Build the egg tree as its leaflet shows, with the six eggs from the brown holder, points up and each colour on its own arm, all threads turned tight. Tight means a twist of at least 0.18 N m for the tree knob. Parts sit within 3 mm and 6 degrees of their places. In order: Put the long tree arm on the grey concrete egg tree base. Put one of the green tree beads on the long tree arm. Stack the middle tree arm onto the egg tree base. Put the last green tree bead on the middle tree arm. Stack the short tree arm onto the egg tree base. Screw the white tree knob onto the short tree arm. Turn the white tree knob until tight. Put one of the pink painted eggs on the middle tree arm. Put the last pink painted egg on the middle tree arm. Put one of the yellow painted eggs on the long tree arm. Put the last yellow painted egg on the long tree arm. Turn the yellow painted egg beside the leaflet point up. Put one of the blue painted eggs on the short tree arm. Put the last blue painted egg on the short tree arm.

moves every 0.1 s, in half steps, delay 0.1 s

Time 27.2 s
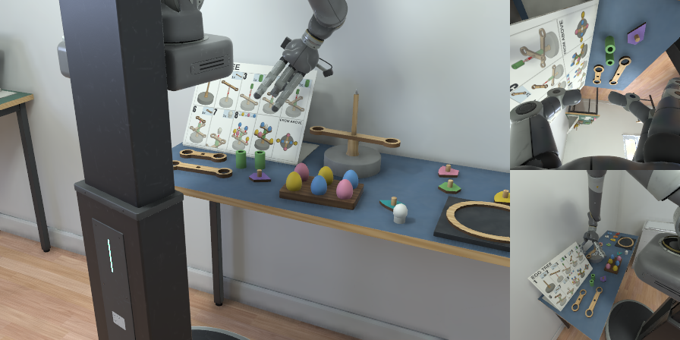C523 R513607654449584517470501404043t500466657i530623659m500532660r470622659e496468625

R413548484498492499500
R422564485498494499500
R436576486500494500500
R453586489500494500500
R465592492500494500500
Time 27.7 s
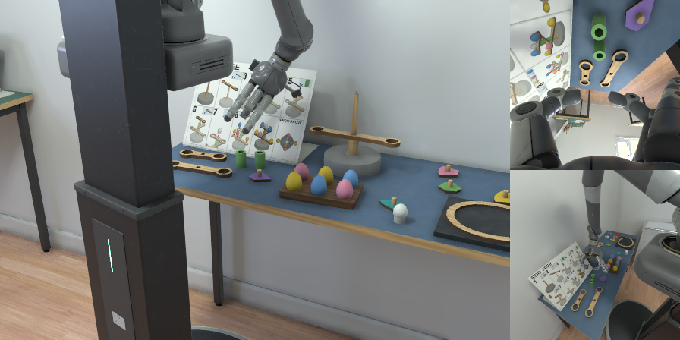C523 R491624650448584512477500403043t500466657i530623659m500532660r470622659e491473631

R477588495498496499500
R489576498499496497500
R496560500501498498500
R501540498
R501524498
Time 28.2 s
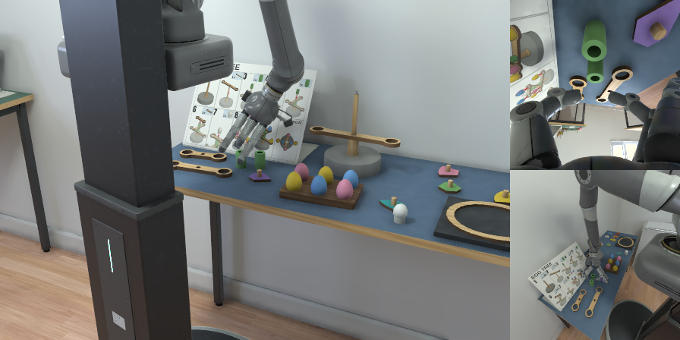C523 R487645649448585510481500402043t500466657i530623659m500532660r470622659e495491639

hold
hold
hold
hold
hold
R500516500
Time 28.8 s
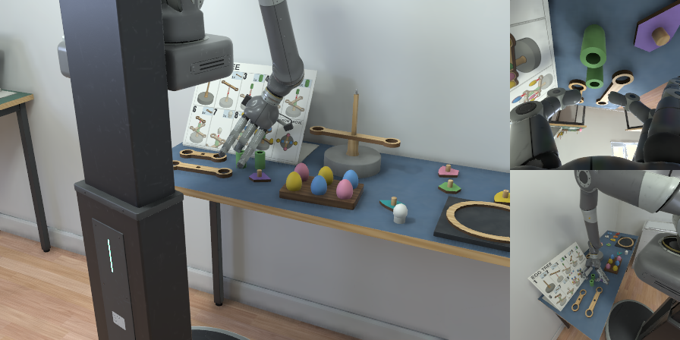C523 R487647649448585510481500402043t500466657i530623659m500532660r470622659e496494640

R500534500
R500540500
R498536499
R498520499
R500506500
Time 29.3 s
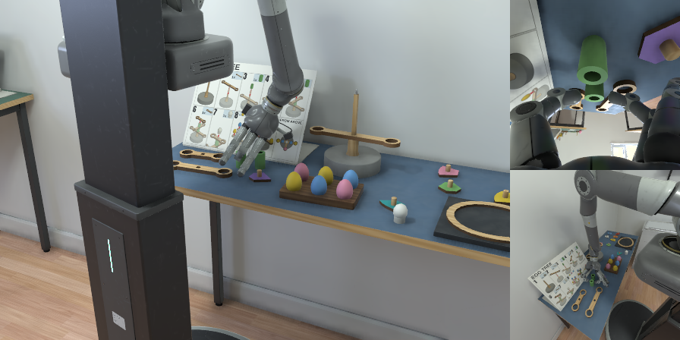C523 R487655649448585510481500402043t500466657i530623659m500532660r470622659e497501641

hold
hold
Rt500505500i500502498m500496500r500503498
Rt500506500m500489500
hold
Rt500504500m500495500
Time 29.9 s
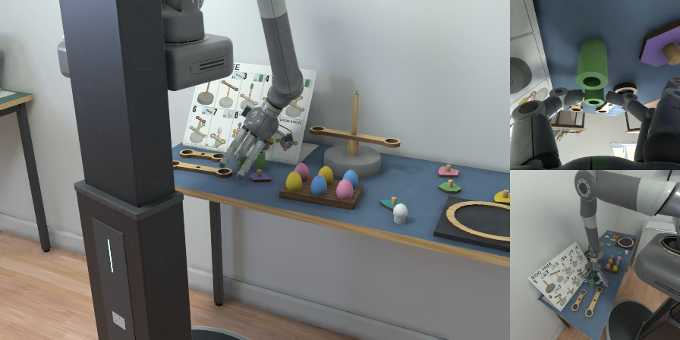C523 R487656649448585510481500402033t500470658i530622659m500526660r470624658e498502641

Rt500500501
Rt500500499i500502498m500497498r500499501
Rt500502498i500499501m500493497r500494505
Rt500504498i500494505m500491496r500493506
Rt500504498i500492507r500492506
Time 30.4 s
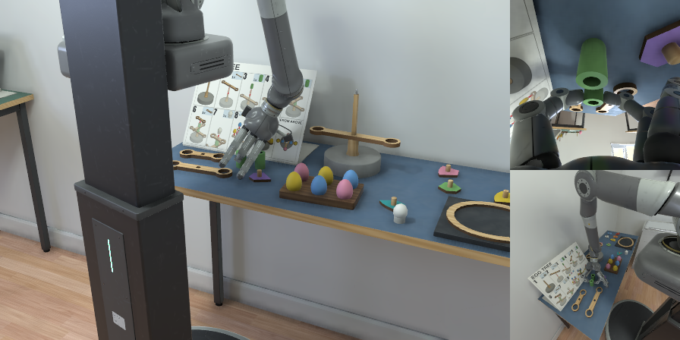C523 R487656649448585510481500402028t500471657i530621661m500522659r470621660e498501641

R500498500t500506498i500491507m500492497r500492506
R500492500i500492505r500492506
R500478500i500495503m500492497r500492505
R503458499i500498502r500492505
R516432501r500492505
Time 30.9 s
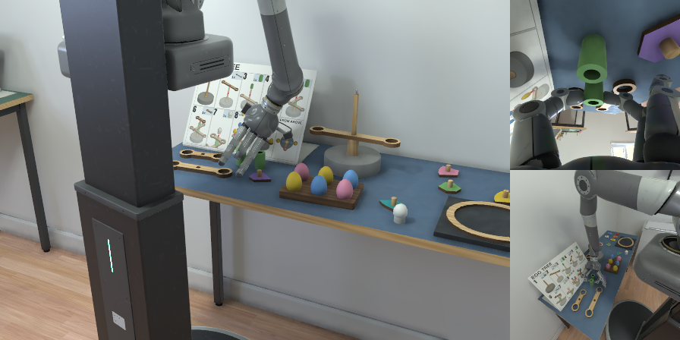C523 R487652649448585510481500402027t500471657i530605672m500522659r470609668e497499641

R533414500i500503498r500492505
R552414500i500499500r500492505
R569420498i500497501r500493504
R581428499
R586432497i500495503
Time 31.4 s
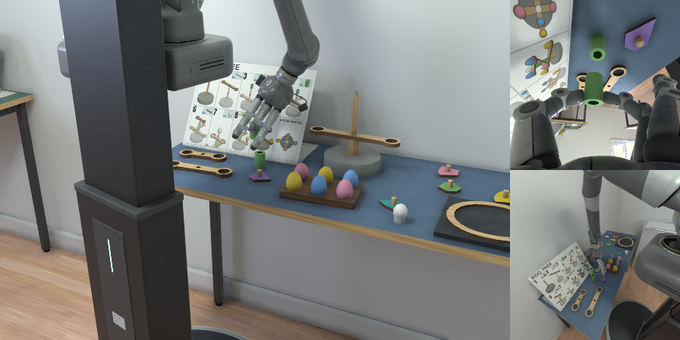C523 R500630648448585511480500402027t500471657i530605672m500522659r470598675e496482634

R586436497i500493504
R590438500
R590440500i500497501
R591440498
R591440498i500498500
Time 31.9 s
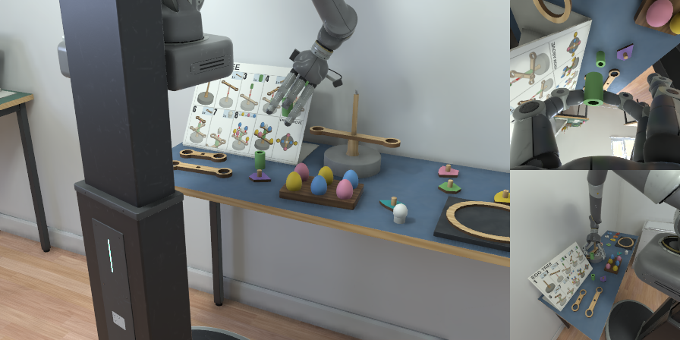C523 R524613648448585510481500402027t500471657i530598675m500522659r470597676e502475627

R591440498i500497501
R591442498
R588442498
R588442498
R588446498
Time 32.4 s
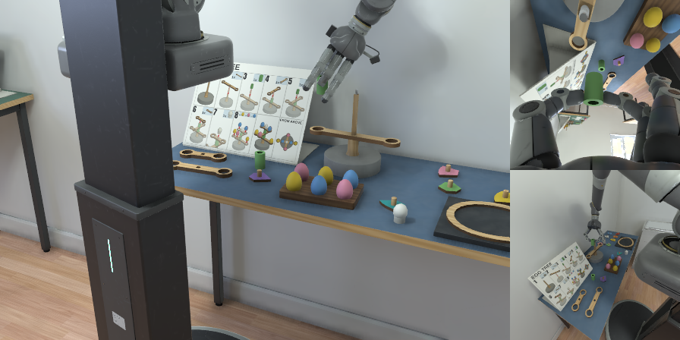C523 R549596647448585510481500402027t500471657i530595676m500522659r470597676e510474620

R579456498
R565470498
R539492501
R516512501
R503512502
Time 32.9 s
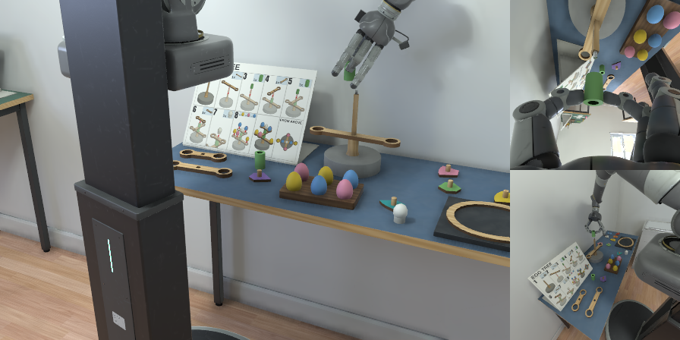C523 R566588646448585510481500402027t500471657i530595676m500522659r470597676e520479615

R500504500
hold
hold
hold
R511506497
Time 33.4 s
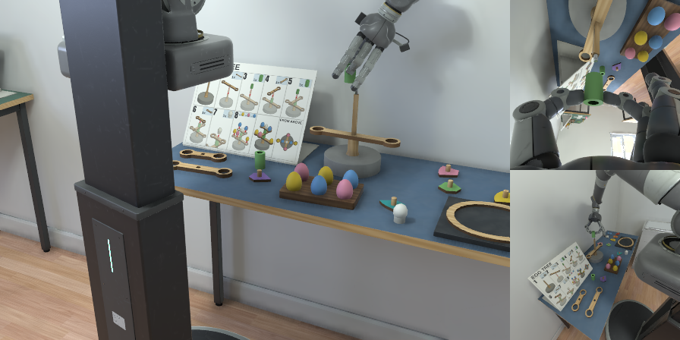C523 R566589646448585510481500402027t500471657i530595676m500522659r470597676e520481615

R523510493
R526514493
R519514496
R508520498
R503524499
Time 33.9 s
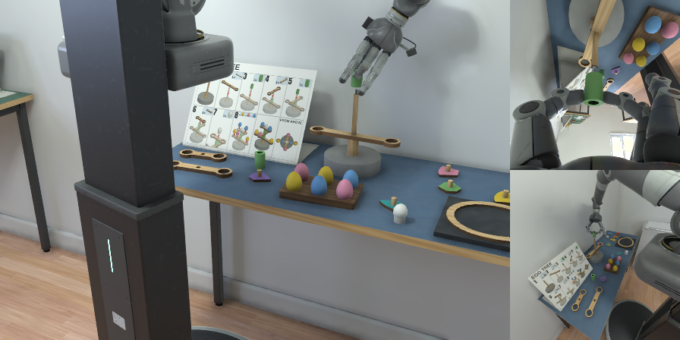C523 R571593645448585510481500402027t500471657i530595676m500522659r470597676e524485614

R500526500
R500526500
R500522500
R500522500
R500538500
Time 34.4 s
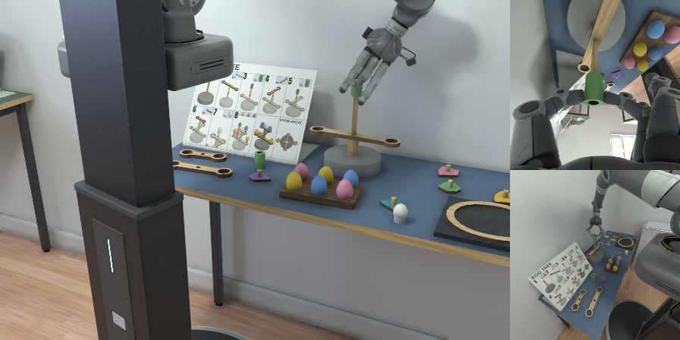C523 R571600645448585510481500402027t500471657i530595676m500522659r470597676e526489615

R500556500
R500564500
R500562500
R498562499
R498562499
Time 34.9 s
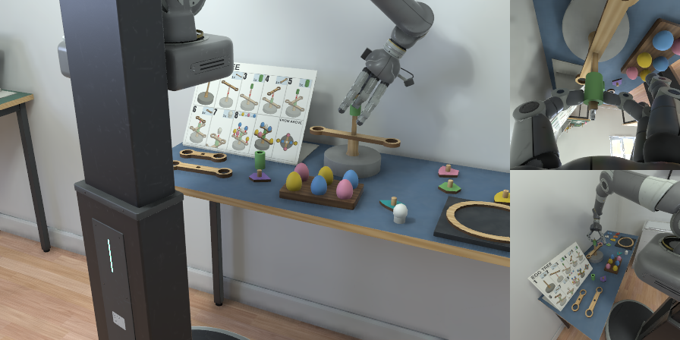C523 R571615645448585510481500402027t500471657i530595676m500522659r470597676e529499616

R500562500
R500560500
R500540500
R500518500
hold
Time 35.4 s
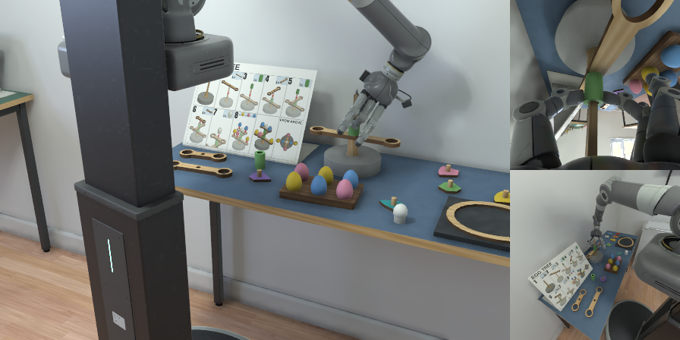C523 R571629645448585510481500402027t500472657i530595676m500522659r470597676e532511617

hold
Rt500503499m500496499
Rt500500501m500499500
Rt500498500m500501500
Rt500497500m500503500
Rt500496500m500504500
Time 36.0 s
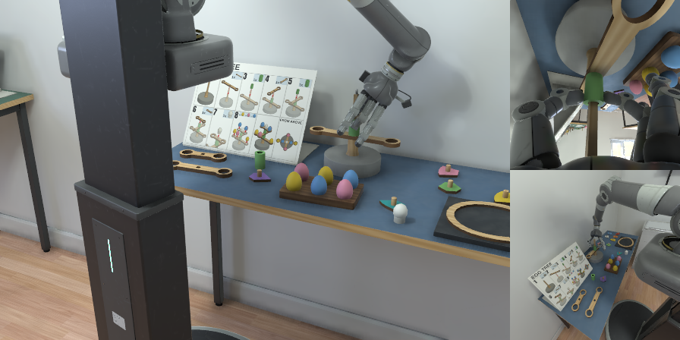C523 R571629645448585510481500402030t500470657i530595676m500523660r470597676e531511617

R500500500t500493501i500508496m500509500r500508496
Rt500495500i500519490r500516491
Rt500498500i500520488r500520487
R501496498t500501500i500521485m500501500r500520485
R511482497t500499502i500513490m500497500
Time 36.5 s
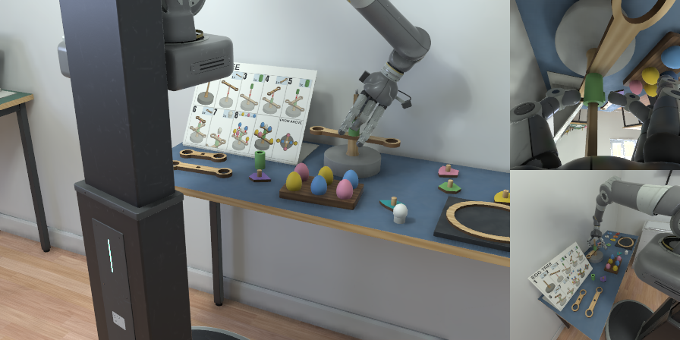C523 R571629645448585510481500402044t500465657i530613666m500532660r470614666e531511617

R517462496t500502501i500504497m500492498r500503497
R505436496499500497500t500503500i500503497m500499500r500503497
R479422496499500494500t500506498i500500499m500497499r500499501
R444432498498502492500t500501499i500504496m500504501r500503497
R415456496496504491500i500505496
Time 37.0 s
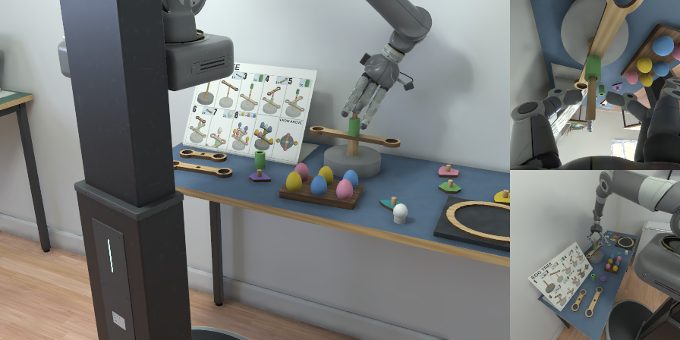C523 R570615644451586511480501402036t500468657i530620661m500528659r470623659e528499617

R400478499496504491500i500505496r500502498e417414531
R393492497496502491500i500505496e415428530
R392502496496502488500i500501499
R392508496496504488500
R392516496496504488500
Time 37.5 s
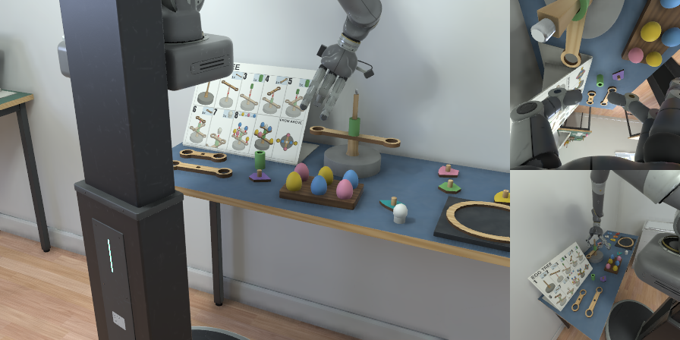C523 R542612644461592510476501403040t500467657i530624657m500531660r470625656e507476624

R393522497495504485500
R395526498495506485500
R395530498495506485500
R398534498495504485500
R401538497495504485500
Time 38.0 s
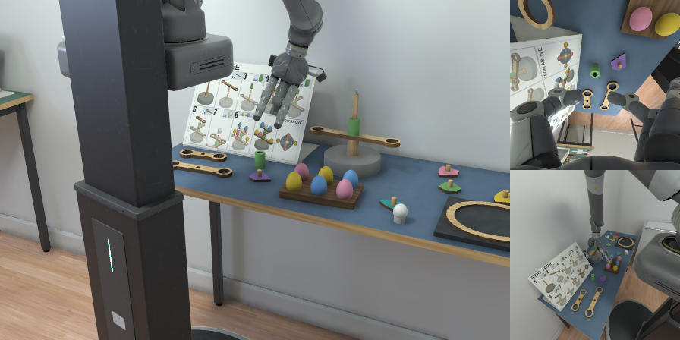C523 R513619643474596508471501404040t500467657i530624657m500531660r470625657e485466629

R401542497494504487500
R403546496494506487500
R405550497495506485500
R405552497495504485500
R406554496496504488500e423538529
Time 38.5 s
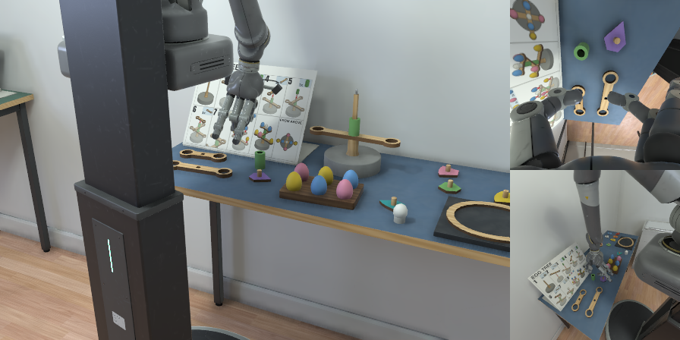C523 R486632643488599504467500406040t500467657i530624657m500531660r470625657e468468634

R408556497496504488500e404546530
R409556498497504489500
R413556500496504491500
R427552499498502492500
R444548498499502494500
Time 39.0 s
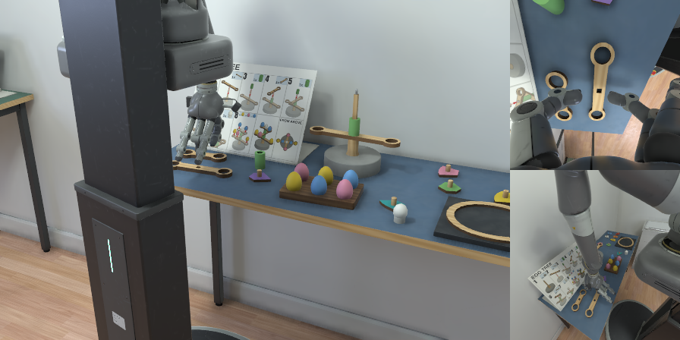C523 R462647642498600500464500407040t500467657i530624657m500531660r470625657e443481641

R468538499
R488528500
R499516502
hold
hold
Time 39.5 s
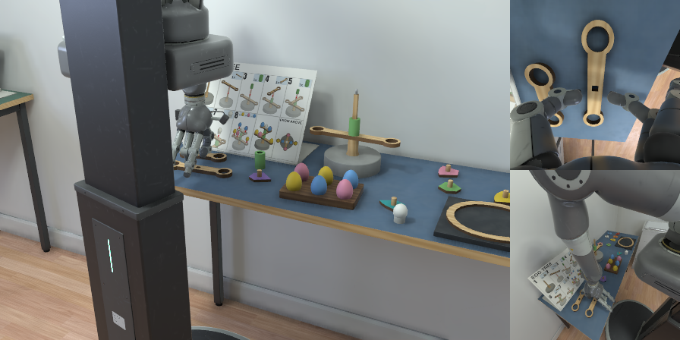C523 R456656642500600500463500407040t500467657i530624657m500531660r470625657e431491643

hold
hold
R500514500
R499530497
R498538499
R498534499
